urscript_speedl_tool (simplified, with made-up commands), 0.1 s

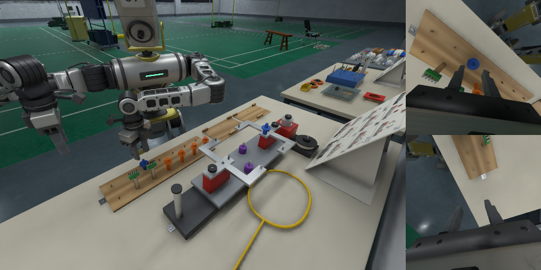R -396 335 411, 0 100 -1, 55 0 -83, 50. L -230 466 528, 0 100 0, 38 0 93, 40. Base. Camera 559, 1 58 81, 100 -1 0

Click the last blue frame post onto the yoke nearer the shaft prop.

right: speedl(in_tool([0.000, 0.000, 0.000, 0.00, 0.00, 0.00]), a=5)
right: rq_move(140)
left: speedl(in_tool([-0.006, -0.008, 0.129, 0.08, -0.04, 0.01]), a=5)
left: rq_move(163)
set_base([0.000, 0.000, 0.00])
